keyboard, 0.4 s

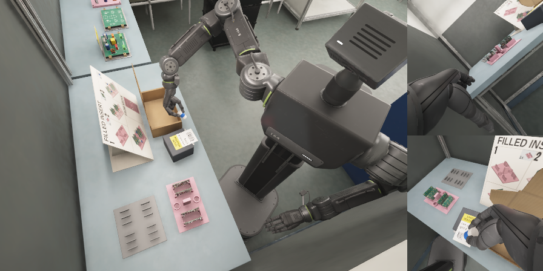R -53 762 556, 65 70 -30, -74 49 -45, 11, tips 12 26 104, 20 49 106, 5 50 105, -9 35 47, -18 35 43. L 351 935 148, -45 88 -11, 84 47 28, 81, tips 13 10 103, 18 -89 104, 3 -90 105, -11 -90 102, -24 -88 86. Base. Camera 1839, 6 86 51, 100 -7 0

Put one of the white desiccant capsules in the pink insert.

R> d19 r2 s93 i2 q12 j3 x11
